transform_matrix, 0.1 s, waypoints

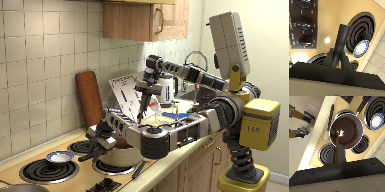R 409 126 245, 12 17 -98, 70 69 21, 9. L 465 402 93, 41 4 -91, 91 2 41, 23. Base. Camera -375 1341 673, 52 -81 -25, -83 -55 4
right matrix: -0.708 0.696 0.123 0.409 0.706 0.688 0.169 0.126 0.033 0.207 -0.978 0.245; gripper: 0.009
left matrix: -0.032 0.910 0.414 0.465 0.999 0.016 0.042 0.402 0.032 0.415 -0.909 0.093; gripper: 0.023
base: 0.000 0.000 0.000

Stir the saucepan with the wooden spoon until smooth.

right matrix: -0.699 0.693 0.174 0.445 0.714 0.689 0.124 0.126 -0.034 0.211 -0.977 0.235; gripper: 0.000
left matrix: -0.050 0.906 0.420 0.465 0.999 0.037 0.040 0.402 0.021 0.422 -0.907 0.093; gripper: 0.017
